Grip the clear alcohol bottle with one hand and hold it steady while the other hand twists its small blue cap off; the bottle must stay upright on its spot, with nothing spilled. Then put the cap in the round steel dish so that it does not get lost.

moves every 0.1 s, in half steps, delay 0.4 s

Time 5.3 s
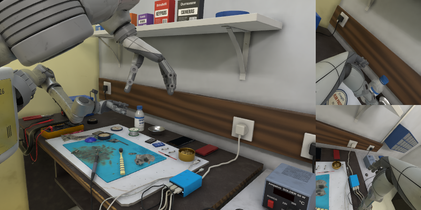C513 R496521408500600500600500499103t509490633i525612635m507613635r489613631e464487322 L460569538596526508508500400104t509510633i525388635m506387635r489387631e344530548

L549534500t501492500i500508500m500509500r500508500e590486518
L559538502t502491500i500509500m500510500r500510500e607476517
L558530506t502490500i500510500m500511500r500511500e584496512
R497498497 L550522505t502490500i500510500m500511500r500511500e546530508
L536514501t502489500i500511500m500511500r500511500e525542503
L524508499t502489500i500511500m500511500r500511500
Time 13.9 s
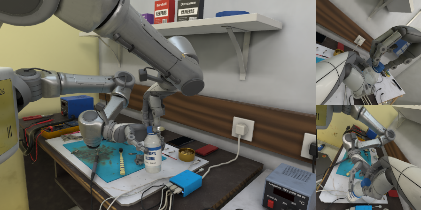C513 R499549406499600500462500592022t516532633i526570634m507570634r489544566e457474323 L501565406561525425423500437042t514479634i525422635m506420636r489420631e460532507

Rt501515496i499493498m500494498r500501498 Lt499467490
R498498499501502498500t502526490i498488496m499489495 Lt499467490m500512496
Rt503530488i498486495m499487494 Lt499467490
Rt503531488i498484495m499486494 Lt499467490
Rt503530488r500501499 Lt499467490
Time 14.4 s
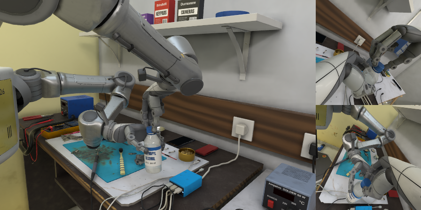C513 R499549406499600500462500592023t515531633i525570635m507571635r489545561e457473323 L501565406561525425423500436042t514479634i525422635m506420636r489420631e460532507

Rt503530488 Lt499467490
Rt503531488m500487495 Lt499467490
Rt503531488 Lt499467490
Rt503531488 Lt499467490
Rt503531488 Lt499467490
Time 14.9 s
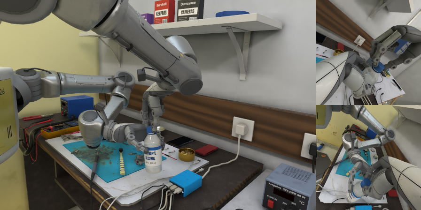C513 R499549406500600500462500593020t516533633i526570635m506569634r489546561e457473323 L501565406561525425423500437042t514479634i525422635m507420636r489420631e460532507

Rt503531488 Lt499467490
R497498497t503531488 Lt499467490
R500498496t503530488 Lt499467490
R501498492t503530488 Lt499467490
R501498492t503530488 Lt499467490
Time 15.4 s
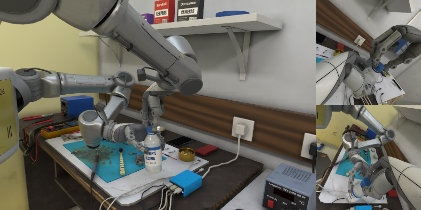C513 R499549406500600500462500593020t516533633i526570635m506569634r489547560e457473323 L501565406561525425423500437042t514479634i525422635m507420636r489420631e460532507

R501498492t503530488 Lt499467490
Rt503530488 Lt499467490
Rt503530488 Lt499467490
Rt502530488i497483494 Lt499467490
Rt502530488 Lt499467490
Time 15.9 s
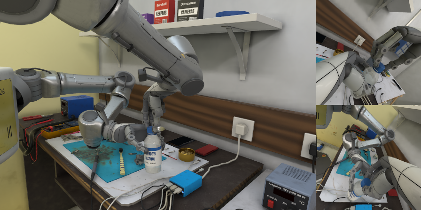C513 R500549405500600500462500593020t516533633i526570635m506569634r489547560e457474322 L501565406561526425423500437042t514479634i525422635m507420635r489420631e460532506

R498498499500492500500t502530488 Lt499467490
R498498499500474500500t502530488 Lt499467490
R499498497500456500500t502530488 Lt499467490
R499498497500442500500t502530488m501487495 Lt499467490r500504500
R498498499500434500500t502529488 L498498499500500500500t499466490
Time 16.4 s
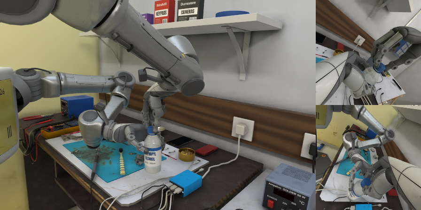C513 R500549405500600500458500591020t516533633i526570635m505569634r489547560e457474322 L501565406561526425423500437042t514479634i525422635m507420635r489420631e460532506

R498498499499430502500t502529488e526538570 Lt499466489
R498498499497436501500t502529488 Lt499466489
R498498499498450499500t502529488m500486494 Lt499466489
R496498499498468499500t502529488 Lt499466489
R497498497t502529488 Lt499466490
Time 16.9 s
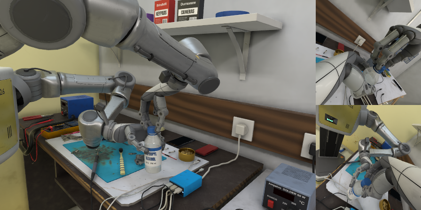C513 R500549405499600501417499556020t516534633i526570635m506570635r489547560e463482333 L501565406562526426424500436042t514479634i525422635m507420635r489420631e460532506

Rt502530488 Lt499466490
Rt502530488 Lt499466490
Rt502530488 Lt499466490
R497498497501488498500t502529489i497484495 Lt499466490
R499498497501466498500t502528489m500487495 Lt499466490
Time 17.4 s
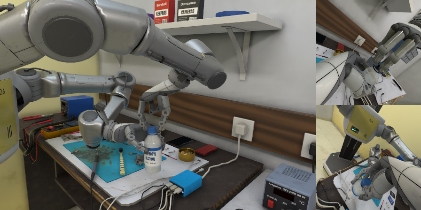C513 R500549405499600500408499539020t516533633i526570635m506570635r489547560e465485341 L501565406562526426423500436042t514479634i525422635m507420635r489420631e460531506

R498498499500444500500t502528489 Lt499466490
R498498499500426500500t502527489i498485495 Lt499466490
R498498499498410499500t501526490m500488495 Lt499466490
R498498499499398497500t501526490e488508585 Lt499466490
R496498500499394497500t501527490e475486578 Lt499466490
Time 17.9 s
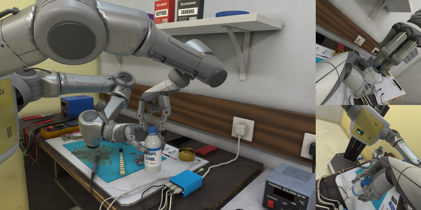C513 R500549405500600500402499518020t516533633i526570635m506570635r489547560e466488346 L501565406562526426423500436042t514479634i525422635m507420635r489420631e460531506

R496498500499390497500t501527489 Lt499466490
R496498499498390499500t501527489 Lt499466490
R498498499500388500500t502528489e467448524 Lt499466490
R499498497501390498500t502529489m500488495 Lt499466490
R496496499501390498500t502529488 Lt499466490
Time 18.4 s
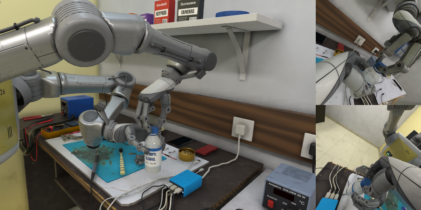C513 R500549406500600500424500435020t516533633i526569635m506570634r489547560e462486364 L501565406562526426423500436042t514479634i525422635m507420635r489420631e460532506

R496498499501390498500t502529489 Lt499466490
R496498499501388498500t502529489 Lt499466490
R496498499502388501500t502529489e479452440 Lt499466490
R496498499502390501500t502529489 Lt499467490
R496498499502392501500t502529489 Lt499467490
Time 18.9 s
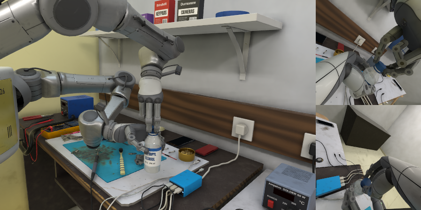C513 R500549406500600499514499401020t516533633i526569635m507569634r489547560e453471362 L501565406562526426423500436042t514479634i525422635m507420635r489420631e460531506

R496498499502390501500t502529488 Lt499467490
R497498497502390501500t502530488m500489496e505504390 Lt499467490
R497498497502390501500t502530488 Lt499467490
R495498496502392501500t502530488 Lt499467490
R497500497504392501500t502530488 Lt499467490
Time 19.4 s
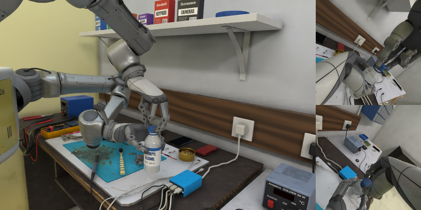C513 R500549406500600499591500459020t516532634i526569635m507569634r489547560e450461342 L501565406561526426423500436042t514479634i525422635m507420635r489420631e460531506

R500500496503396503500t502530488e531582390 Lt498467490
R500500494503408503500t502530488 Lt498467490r501505499
R500498496504426501500t502529488 Lt498467490
R499496497504446501500t502528489 Lt498467490
R501490498501466503500t502528489 Lt498466490r500505499
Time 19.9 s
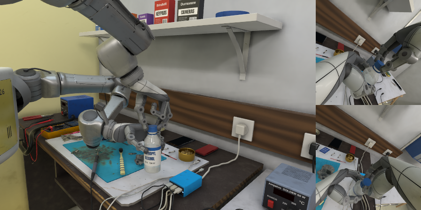C513 R499549406501600499585500553020t516533634i526569635m507569634r489547560e454472313 L501565406561526426423500436042t514479634i525422635m507420635r489420631e460532507

R498484499t502528489 Lt498466490m499512496
R497480501t502528489 Lt498467490
R497478501t502528490 Lt498467490
R498482499t502528490 Lt498466490
Rt502528490 Lt498466490
